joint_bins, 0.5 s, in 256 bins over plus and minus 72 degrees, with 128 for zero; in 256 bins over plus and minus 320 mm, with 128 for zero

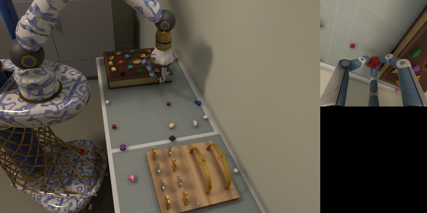R joints -33 31 -24 97 15 55 -105, 527 120 93, 1 0 -100, -30 95 0, 27, tips 0 -20 147, 20 12 147, -19 11 147. Torso joints 520. Base. Camera 545 -653 711, -1 70 -72, 99 8 7

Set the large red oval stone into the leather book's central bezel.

109 115 144 146 116 119 117 23 128 128 128 128 128 128 128 128 128 128 128 128 128
